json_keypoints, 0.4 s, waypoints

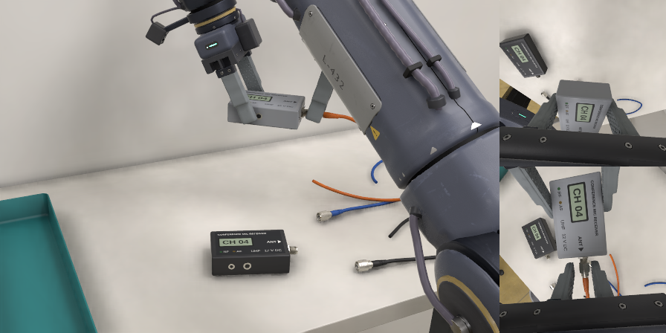R 524 104 969, 6 28 -96, 78 -61 -13, 24. L 581 175 967, -25 -33 -91, 79 -61 1, 65. Camera -168 535 1263, 82 -39 -43, -42 -91 2
{"right": {"points": [516.5, 70.5, 1084.3, 506.5, 117.4, 972.1, 540.7, 90.5, 966.4]}, "left": {"points": [610.8, 215.0, 1076.2, 614.1, 149.3, 967.3, 547.3, 201.2, 966.9]}}

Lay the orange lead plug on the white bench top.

{"right": {"points": [588.2, 14.5, 1017.6, 517.6, 108.1, 984.0, 533.3, 95.6, 944.9]}, "left": {"points": [611.1, 214.8, 1076.7, 610.2, 151.9, 967.9, 551.2, 197.8, 967.6]}}
